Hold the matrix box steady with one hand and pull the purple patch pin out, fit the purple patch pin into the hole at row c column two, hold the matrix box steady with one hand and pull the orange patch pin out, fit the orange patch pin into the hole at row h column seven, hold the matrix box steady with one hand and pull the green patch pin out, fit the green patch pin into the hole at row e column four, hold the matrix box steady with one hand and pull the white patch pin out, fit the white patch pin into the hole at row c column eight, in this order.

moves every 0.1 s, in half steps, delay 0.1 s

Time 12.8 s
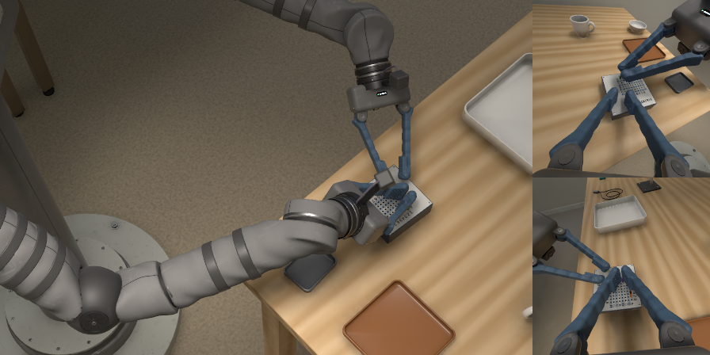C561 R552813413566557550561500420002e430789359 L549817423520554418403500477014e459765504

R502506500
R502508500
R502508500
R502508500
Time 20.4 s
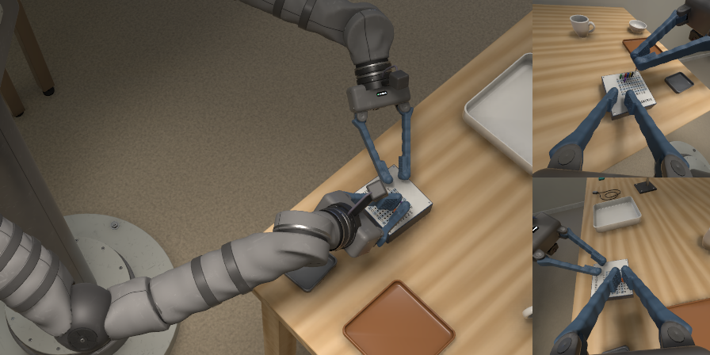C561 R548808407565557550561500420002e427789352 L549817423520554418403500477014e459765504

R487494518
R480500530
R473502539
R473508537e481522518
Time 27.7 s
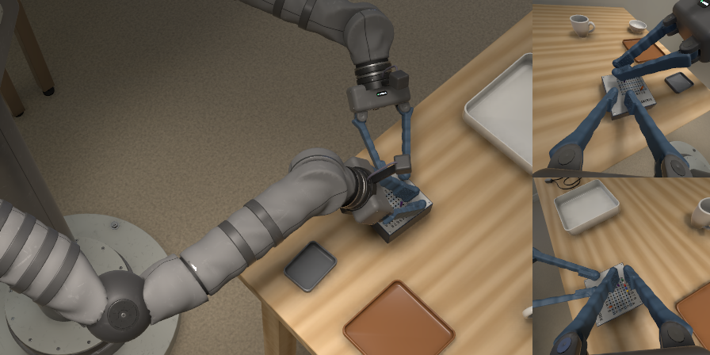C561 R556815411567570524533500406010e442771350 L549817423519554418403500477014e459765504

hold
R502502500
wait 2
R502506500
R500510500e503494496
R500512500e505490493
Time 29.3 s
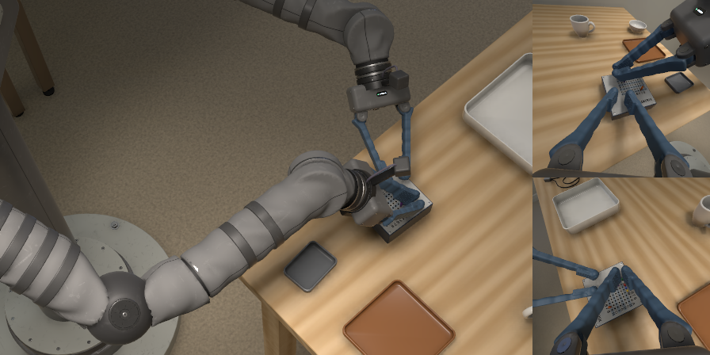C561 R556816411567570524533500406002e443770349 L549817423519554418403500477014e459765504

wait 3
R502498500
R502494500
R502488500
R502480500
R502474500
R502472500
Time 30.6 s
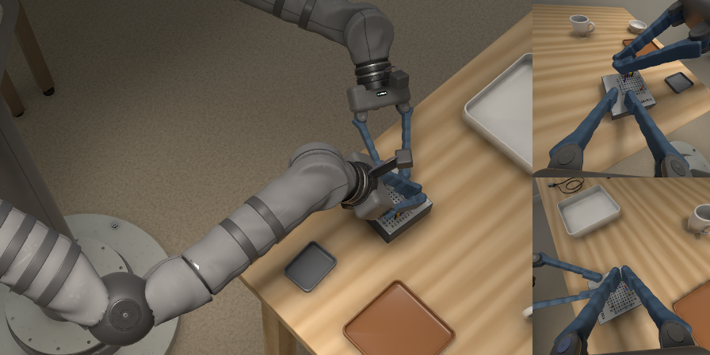C561 R556810411567570523533500406002e445766346 L549817423519554418403500477014e459765504

R494488501500500502500
R485496504
R473500508
R466504512
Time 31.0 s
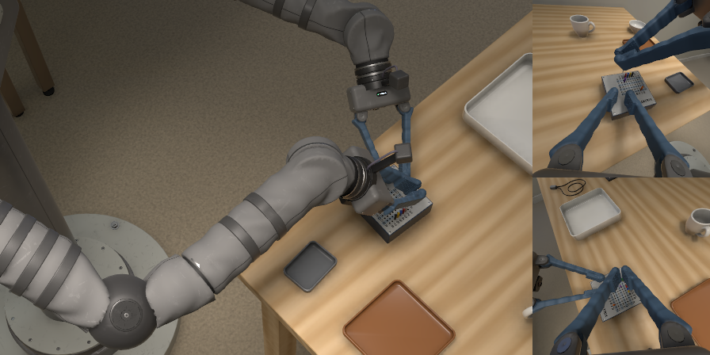C561 R554807412567571523533500406002e445764344 L549817423519554418403500477014e459765504

R468510510
R477516507
R488522502
R496522501
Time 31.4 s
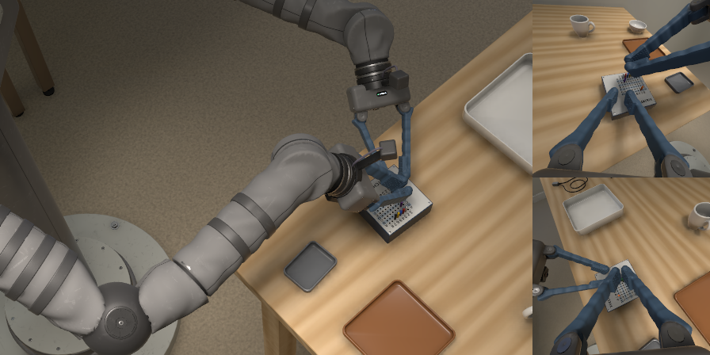C561 R549809413567571523533500406002e443766343 L549817423519554418403500477014e459765504

R500518500
R502512500
hold
hold
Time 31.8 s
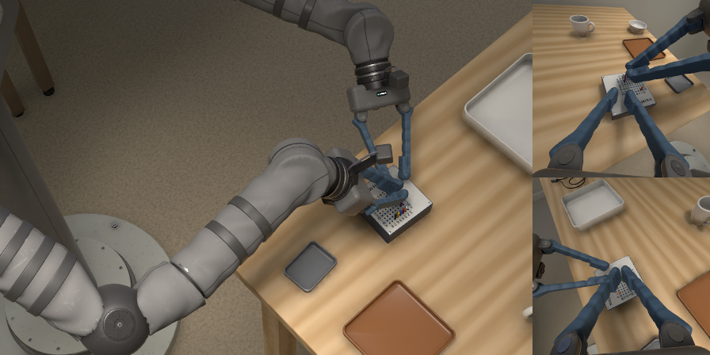C561 R548811413567571523533500406002e442767343 L549817423519554418403500477014e459765504

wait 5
R502504500
R502508500
R502510500
R502510500
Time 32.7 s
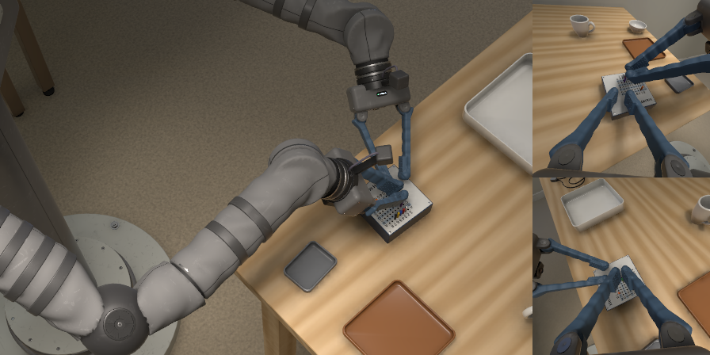C561 R549812413567571523533500406002e442767343 L549817423519554418403500477014e459765504

R502510500
R500510500
R500510500
hold
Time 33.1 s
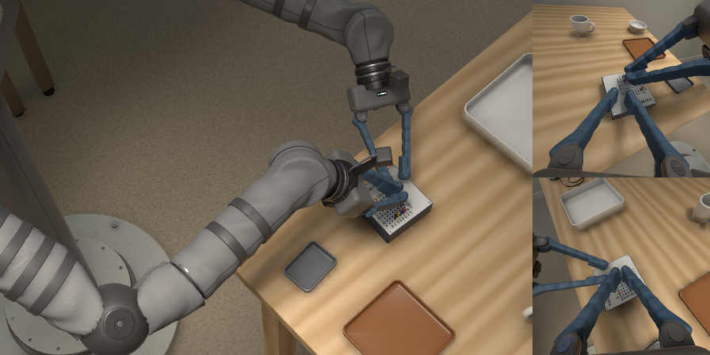C561 R548813413567571523533500406002e442768343 L549817423519554418403500477014e459765504

R502506500
hold
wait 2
R502506500
R500510500
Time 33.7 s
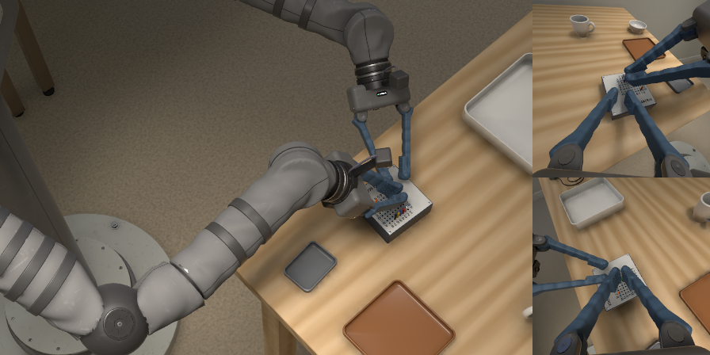C561 R549814413567571523533500406002e442768344 L549817423519554418403500477014e459765504

R500514500
R500518500
R500518500
R500518500
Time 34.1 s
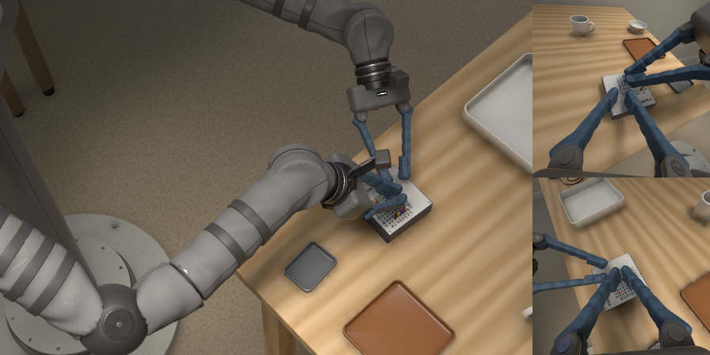C561 R548815413567570523533500406002e442769344 L549817423520554418403500477014e459765504

R500518500
R502518500
hold
hold
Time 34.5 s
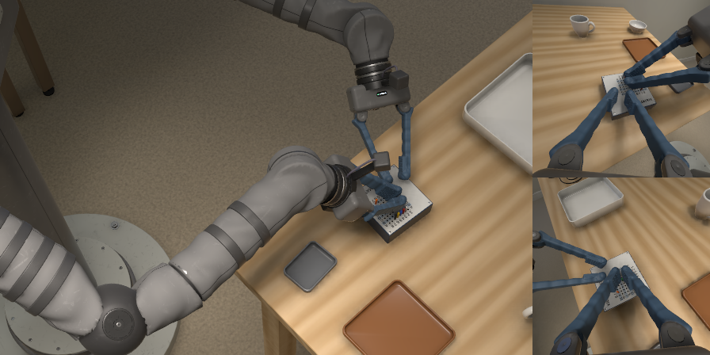C561 R548816413567571523533500406002e441769344 L549817423520554418403500477014e459765504

hold
R502506500
R502502500
R502500500
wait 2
R502506500
R500510500
hold
R500510500500500500510
R500506500500500500504
R500504500
hold
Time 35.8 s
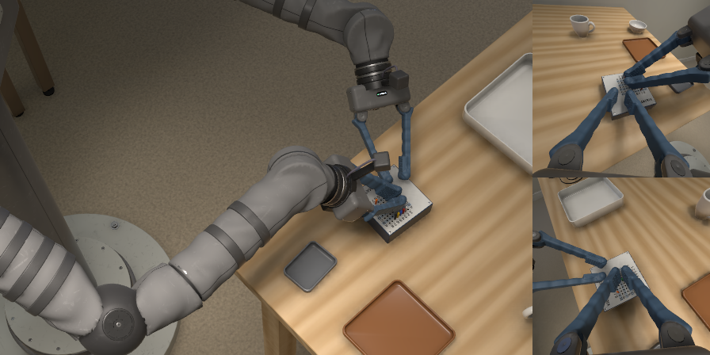C561 R548816413567570523533500406002e441769344 L549817423519554418403500477014e459765504

hold
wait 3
R502492498
R504482499500502502500
R508472497500508502500e514478498
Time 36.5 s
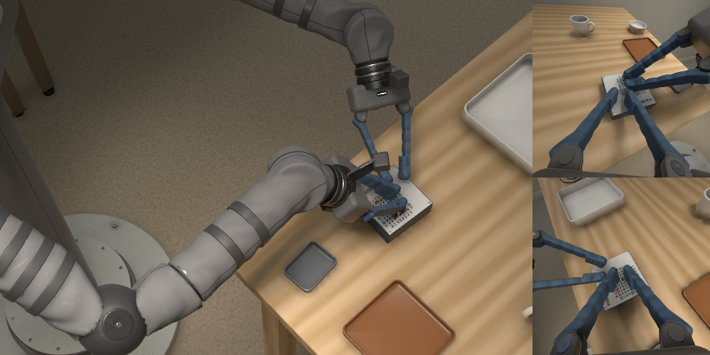C561 R548816413567570523533500406010e441769344 L549817423519554418403500477014e459765504

R513472496499514504500e524468503
R517480492499520506500e531458508
R521492491499522508500e534454515
R522500489499524510500e534456521
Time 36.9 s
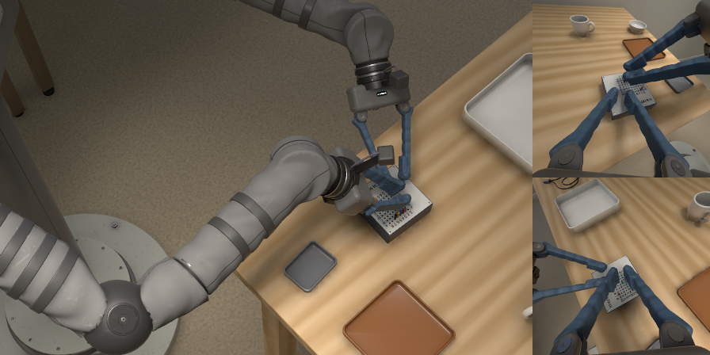C561 R550812412567572518525500403010e446763345 L549817423520554418403500477014e459765504

R521502491499522508500e531462522
R517502490499520508500e525470524
R517502490499518506500e521476521
R515504492499516506500e517482521
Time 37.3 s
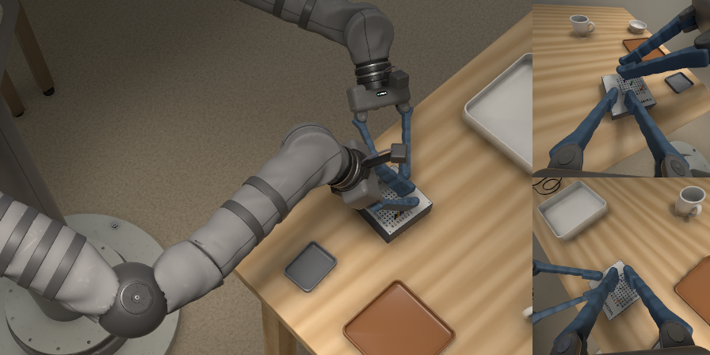C561 R553812411565575509513501401010e450757348 L549817423519554418403500477014e459765504

R513508494497512504500e513488520
R509514495498508502500e508492513
R505518497e505494507
R502518500e504492503
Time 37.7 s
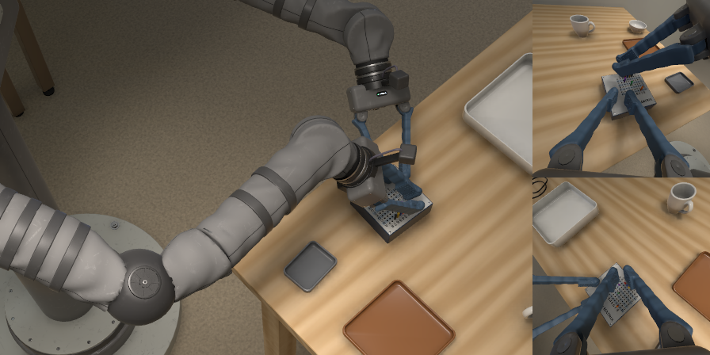C561 R555813410564576504506500400010e452755351 L549817423519554418403500477014e459765504

R502512500e504490501
R502508500
hold
hold
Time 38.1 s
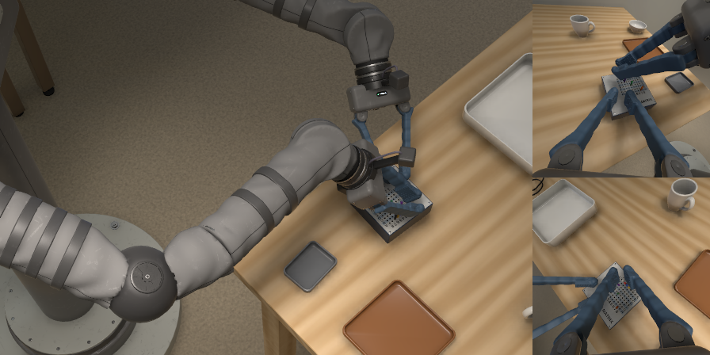C561 R555815410565576503506500400010e453754351 L549817423519554418403500477014e459765504

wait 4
R502506500
R502510500e502494500
R502512500e504488501
R500508500500500500490e506484497
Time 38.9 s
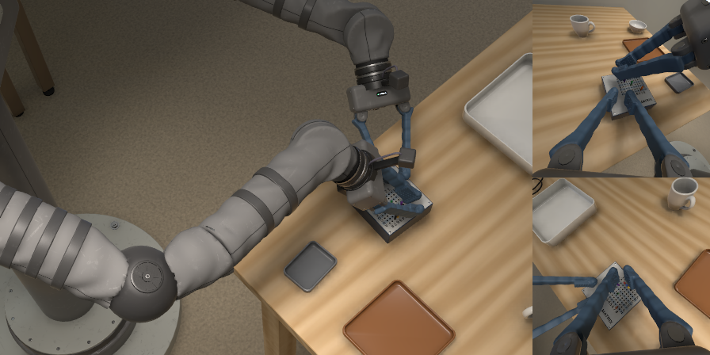C561 R555816410564576503505500400010e453754351 L549817423519554418403500477014e459765504

R498506498e505484495
R496502499e503486494
R496502499e503490496
hold
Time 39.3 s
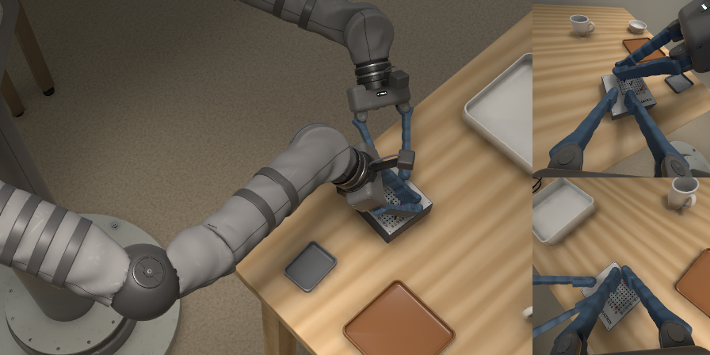C561 R555817409565576503505500400002e454751350 L549817423519554418403500477014e459765504

hold
hold
R498500502
R502496500e506486501
R502494500e508478499
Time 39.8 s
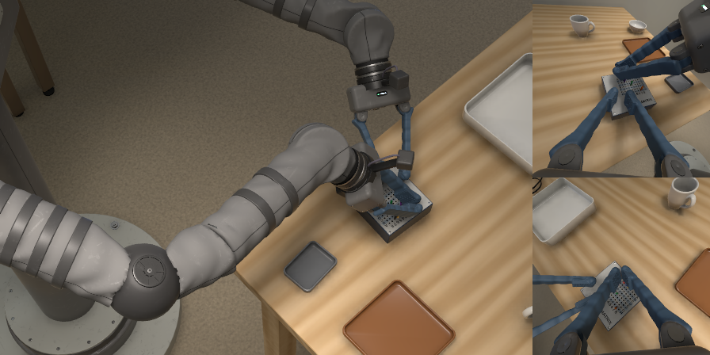C561 R555817409565576503505500400002e454751350 L549817423519554418403500477014e459765504

R502490500e508476499
Re504482499
R502490500
hold
